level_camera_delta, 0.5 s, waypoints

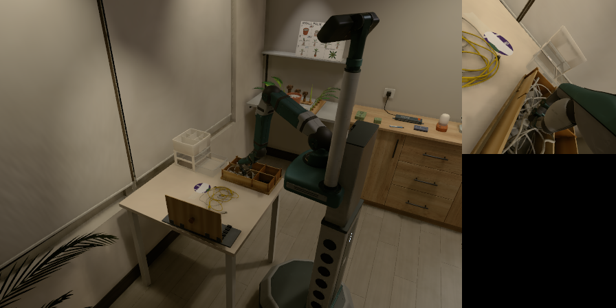R 83 1092 1625, 9 99 12, -76 -1 65, 0, tips 15 41 125, 24 46 124, 7 51 126. Base. Camera 1151, 0 51 86, 100 0 0

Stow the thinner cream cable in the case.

R503505498502500501501t502511496i499497499m499493497 B500500500
